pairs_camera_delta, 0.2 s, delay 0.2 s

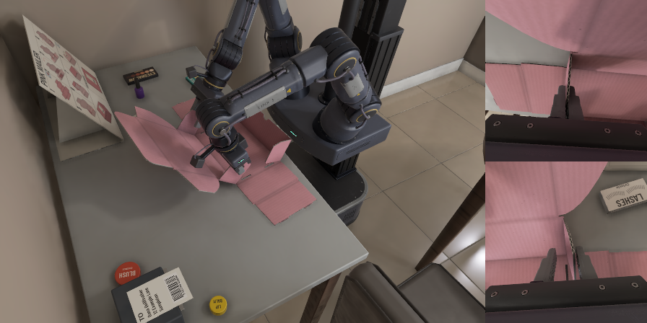R -147 -127 1113, -47 79 40, -57 -61 55, 30. L -10 20 983, 24 52 82, -57 -61 55, 2. Base. Camera 800, 1 -67 -74

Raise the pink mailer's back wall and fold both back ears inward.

R: position x=+30 y=-47 z=-15 rotation rx=+5.7 ry=+6.2 rz=-5.7 grip=-30 | L: position x=+8 y=-2 z=+7 rotation rx=-5.8 ry=-6.4 rz=+5.7 grip=-2 | base forward=+0 left=+0 turn_left=+0.0
